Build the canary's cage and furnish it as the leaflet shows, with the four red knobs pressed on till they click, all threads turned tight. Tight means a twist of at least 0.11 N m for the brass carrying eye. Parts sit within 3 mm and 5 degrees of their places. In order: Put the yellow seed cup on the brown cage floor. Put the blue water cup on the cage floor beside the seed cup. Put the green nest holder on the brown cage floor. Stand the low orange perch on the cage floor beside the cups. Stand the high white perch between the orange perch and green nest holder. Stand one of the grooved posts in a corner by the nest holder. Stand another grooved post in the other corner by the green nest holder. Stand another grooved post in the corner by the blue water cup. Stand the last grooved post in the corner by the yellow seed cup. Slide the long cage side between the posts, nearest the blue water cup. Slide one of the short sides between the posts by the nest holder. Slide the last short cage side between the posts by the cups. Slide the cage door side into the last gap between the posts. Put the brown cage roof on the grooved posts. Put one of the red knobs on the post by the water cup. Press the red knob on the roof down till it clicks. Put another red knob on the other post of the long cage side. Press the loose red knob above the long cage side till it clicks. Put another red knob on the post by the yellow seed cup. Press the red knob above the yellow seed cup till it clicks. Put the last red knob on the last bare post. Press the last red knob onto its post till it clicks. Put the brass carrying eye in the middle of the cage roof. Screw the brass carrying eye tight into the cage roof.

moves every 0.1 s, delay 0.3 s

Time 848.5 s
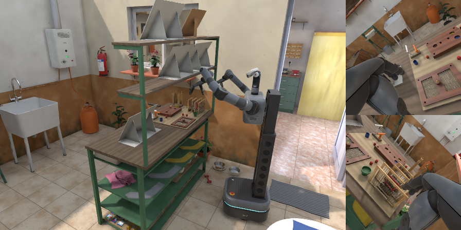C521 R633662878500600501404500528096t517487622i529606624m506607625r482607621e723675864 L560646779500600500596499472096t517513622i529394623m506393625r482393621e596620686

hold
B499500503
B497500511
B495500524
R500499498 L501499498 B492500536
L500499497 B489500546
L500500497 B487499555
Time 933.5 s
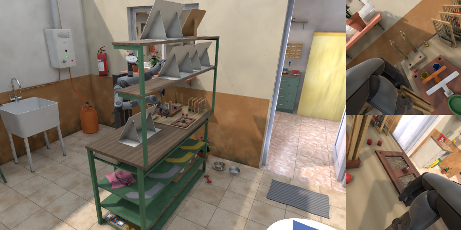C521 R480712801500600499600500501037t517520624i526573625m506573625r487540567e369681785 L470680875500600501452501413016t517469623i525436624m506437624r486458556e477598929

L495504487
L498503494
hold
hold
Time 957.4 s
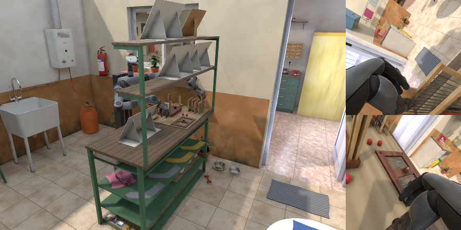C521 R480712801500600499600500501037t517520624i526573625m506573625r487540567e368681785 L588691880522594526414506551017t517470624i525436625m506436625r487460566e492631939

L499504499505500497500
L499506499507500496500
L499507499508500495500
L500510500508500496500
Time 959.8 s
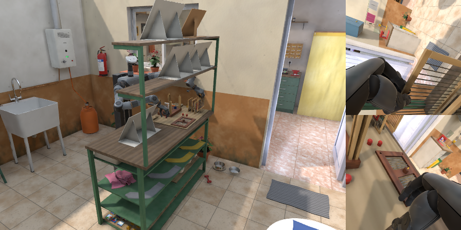C521 R480712801500600499600500501037t517520624i526573625m506573625r487540567e369681785 L583684870531586540415507552000t517462623i524446625m506446624r487459558e489626928

L469495459
L464495463
L459493467e489485483
L455491476
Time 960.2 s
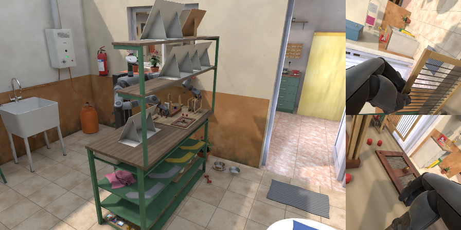C521 R480712801500600499600500501037t517520624i526573625m506573625r487540567e368681785 L571682850531586540415507552000t517462623i524446625m506446624r487458557e486625916

L451488483
L451486492
L453484500
L460481506501499501500
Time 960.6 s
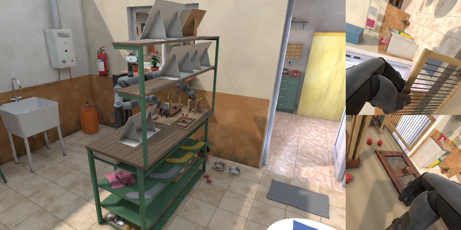C521 R480712801500600499600500501037t517520624i526573625m506573625r487540567e369681785 L551678839532586540415507552000t517462623i524446625m506446624r487458557e481616912

L467478511
L473473519
L476469528
L476468534
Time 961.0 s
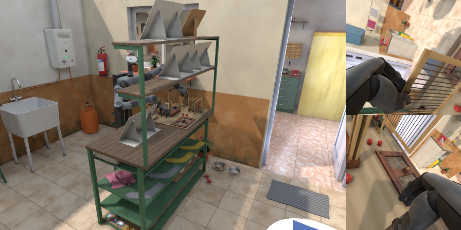C521 R480712801500600499600500501037t517520624i526573625m506573625r487540567e369681785 L533670840531586540415507552000t517462623i524446625m506446624r487458557e478606918

L475469536
L474471536
L474474535
L477478530
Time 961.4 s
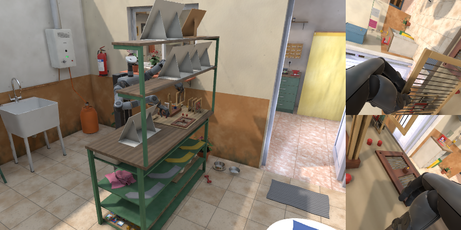C521 R480712801500600499600500501037t517520624i526573625m506573625r487540567e369681785 L522657854531586540415507552000t517462623i524446625m506446624r487458557e476596934

L482482524
L487488518
L491493512
L496497506
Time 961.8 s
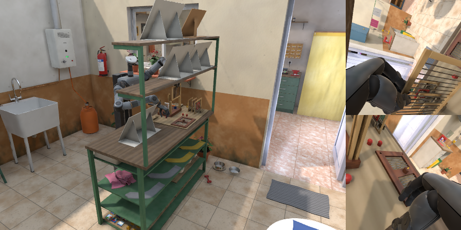C521 R480712801500600499600500501037t517520624i526573625m506573625r487540567e369681785 L511646868531586540415507552000t517462623i524446625m506446624r487458557e472592949

hold
hold
hold
hold
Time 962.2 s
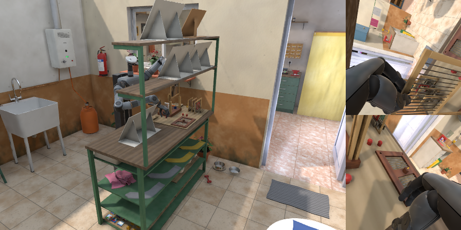C521 R480712801500600499600500501037t517520624i526573625m506573625r487540567e369681785 L510645871531586541414506551000t517462623i524446625m506446624r487458557e471592952

L500500501
L501502501499501500500e498498503
L502504501499502499500
L501504501
L501505501
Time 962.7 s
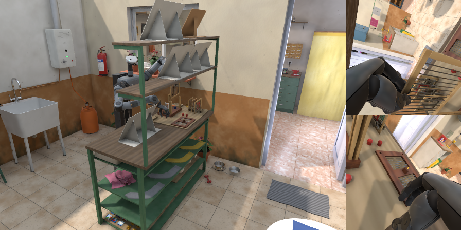C521 R480712801500600499600500501037t517520624i526573625m506573625r487540567e369681785 L510646871530586540415506552000t517462623i524446625m506446624r487458557e471592953

L500505500
L500505500
L499505500
L499505500
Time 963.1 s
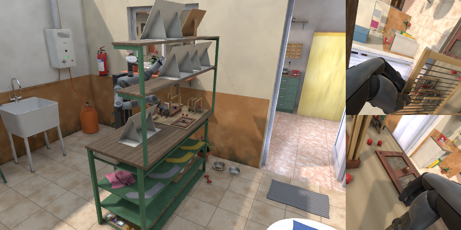C521 R480712801500600499600500501037t517520624i526573625m506573625r487540567e368681785 L511648871532586539415507553000t517462623i524446625m506446624r487458557e471592953

L500505500
L500505500t505475489m500510495r500499499
L500505500
L500505500
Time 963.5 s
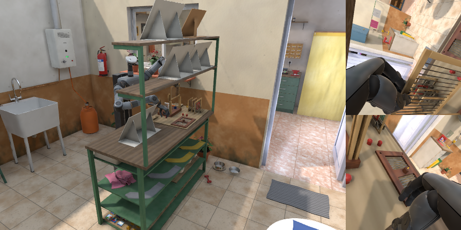C521 R480712801500600499600500501037t517520624i526573625m506573625r487540567e368681785 L510650871532586539415507553000t517462623i524446625m506446624r487458557e472592953

L500506500
L500506500
L499505500
L499504501
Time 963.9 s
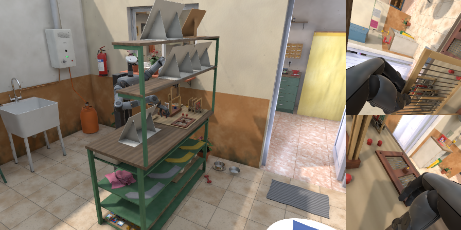C521 R480712801500600499600500501037t517520624i526573625m506573625r487540567e368681785 L511653871532586539415507553000t517462623i524446625m506446624r486457556e472593952

hold
hold
L500499500
hold
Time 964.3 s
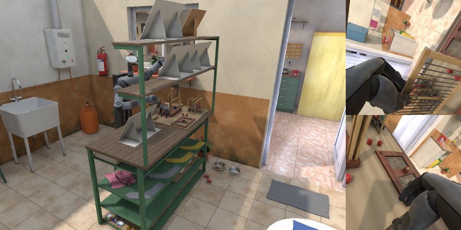C521 R480712801500600499600500501037t517520624i526573625m506573625r487540567e368681785 L510655871532586539415507553000t517462623i524446625m506446624r486457556e473593952

L500503500
L500510500
L500519500
L500527500
L500532500
L500533499500501500500
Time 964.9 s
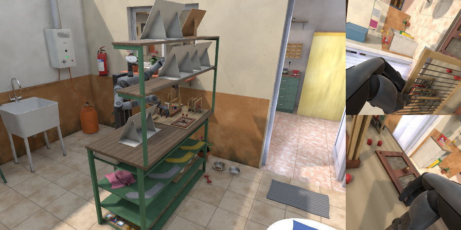C521 R480712801500600499600500501037t517520624i526573625m506573625r487540567e368681785 L511658871532586539415507553000t517462623i524446625m506446624r486457556e474594951

L499534500
L499535500e506506488
L500532500
L500529500
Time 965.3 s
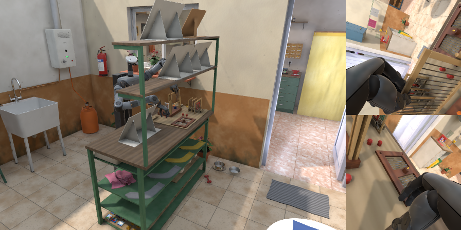C521 R480712801500600499600500501037t517520624i526573625m506573625r487540567e368681785 L511672871532586540416507553000t517462623i524446625m506446624r486457556e477598947

L499524500
L499518500
L500511500t502487496i499508497m500505498
Lt499500500i500501500m500501500
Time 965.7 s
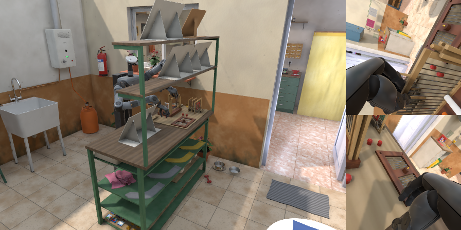C521 R480712801500600499600500501037t517520624i526573625m506573625r487540567e368681785 L510686871532586540416507553000t517462623i524446625m506446624r486457556e480601942

Lt500501500i500499500m500499500
L500499501t500501500i500498500m500498500
Lt500501499i500498499m500498499
Lt500502500i500497500m500497500
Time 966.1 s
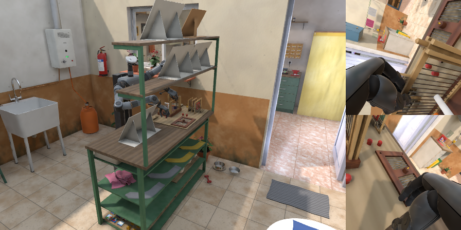C521 R480712801500600499600500501037t517520624i526573625m506573625r487540567e368681785 L510690871532586539416507553003t517464624i524445626m506445625r486457556e480602941

Lt500507500i501492500m500493500r500501504
Lt500506500i501493500r500503506
Lt500503500r500503507
Lr500501506
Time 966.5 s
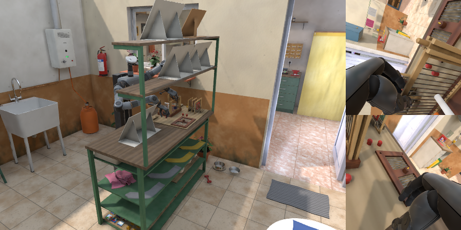C521 R480712801500600499600500501037t517520624i526573625m506573625r487540567e369681785 L511690871532586539416507553008t517466623i524442625m506442624r486457556e480602941

Lr500500504
Lr500500503
L500495500
L499487500
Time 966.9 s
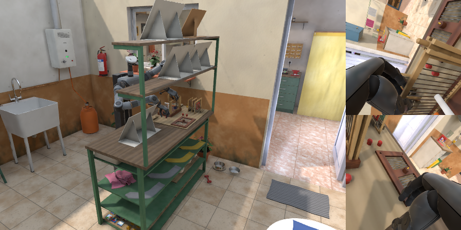C521 R480712801500600499600500501037t517520624i526573625m506573625r487540567e369681785 L511690871532586539416507553018t517470623i525436625m506436625r487460564e480602941

L501482502
L506481504499500501500
L514484510497500502500
L524488518494500504500
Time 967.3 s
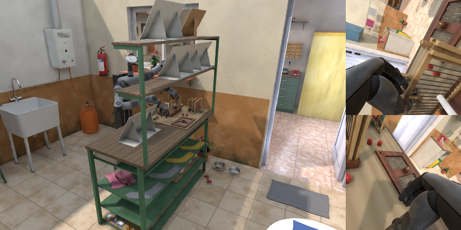C521 R480712801500600499600500501037t517520624i526573625m506573625r487540567e369681785 L511686871532586539416507553018t517470623i525436625m506436625r487460567e479601944

L534495526490499506500
L541501531488499507500
L544506532487500508500e494518543
L544510531487500508500
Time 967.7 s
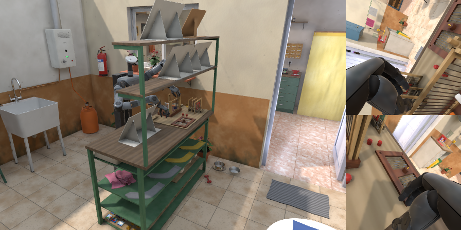C521 R480712801500600500600500501037t517520624i526573625m506573625r487540567e368681785 L518680876528590533415507553018t517470623i525436625m506436625r487460567e478603958

L543511530487499508500
L542512529487499507500
L539511526488500506500
L533509523489500505500
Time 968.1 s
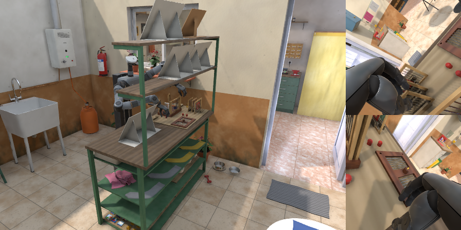C521 R480712802500600499600500501037t517520624i526573625m506573625r487540567e368681785 L537684889516598516414506551018t517470623i525436625m506436625r487460567e476612974

L525507517492499503500
L516506511496499501500
L508504505
L503502501
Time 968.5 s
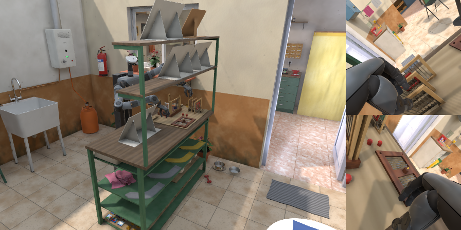C521 R480712802500600499600500501037t517520624i526573625m506573625r487540567e368681785 L553688900506600499413506549018t517470623i525436625m506436625r487460567e476618979

hold
hold
hold
hold
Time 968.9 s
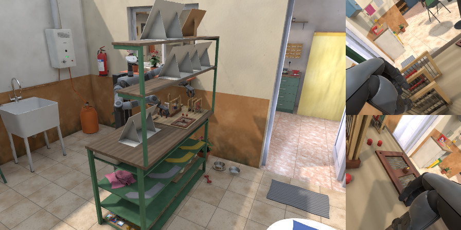C521 R480712801500600499600500501037t517520624i526573625m506573625r487540567e368681785 L556690902506600497413507548018t517470623i525436625m506436625r487460567e477619979

hold
L499500499500500501500
L498500499
hold
L500500500
hold
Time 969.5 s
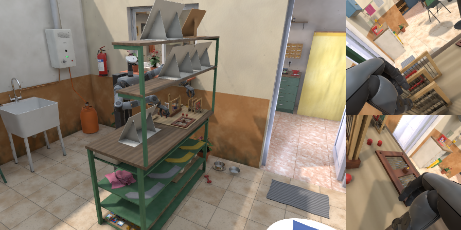C521 R480712801500600499600500501037t517520624i526573625m506573625r487540567e368681785 L556690901505600497413506548018t517470623i525436625m506436625r487460567e477619979

L500501500
L501508500
L502515501499501499500t500497500i500504500m500503500
L502517500t500495500i499506500m500505500
L501515500500500500500i499506500m500505500e503500495
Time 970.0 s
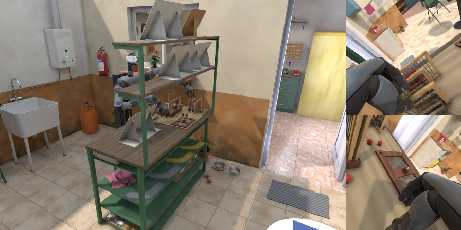C521 R480712801500600499600500501037t517520624i526573625m506573625r487540567e369681785 L556692901505600497413506549018t517470623i525436625m506436625r487460567e477619979

L500509500t500496500i499507499m500505500
Lt500496500i499507499m500505500
Lt500496500i499506500m500505500
Lt500501500i500500499m500505500
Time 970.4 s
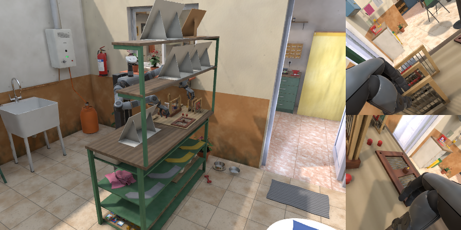C521 R480712801500600499600500501037t517520624i526573625m506573625r487540567e369681785 L557697901506600496413507549007t517465624i524443625m506442625r487460567e478620977

Lt501494498i500503499m500502499
L500499500t502483494i499507496m500505496r500500498
L500492500t503474489i499511495m500509494r500500497
L500482500t503474489i499513494m500511494
